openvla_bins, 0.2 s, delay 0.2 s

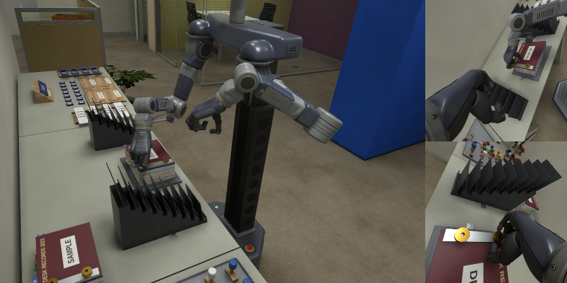R -260 97 1215, -7 86 50, 4 51 -86, 20, tips 17 22 106, 17 71 107, 6 43 73, -10 41 63, -21 39 57. L -29 -25 1009, -7 86 50, 99 12 -7, 23, tips 17 -20 106, 17 -73 108, 6 -43 74, -10 -40 66, -21 -39 60. Base. Camera 795, 6 -87 -49

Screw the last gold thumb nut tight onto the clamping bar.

128 128 128 132 55 86 53 128 128 128 128 128 128 128 128 128 128 128 129 128 128 129 128 128 128 128 128 128 61 128 128 128 128 128 128 128 128 128 128 128 128 128 128 128 128 128 128
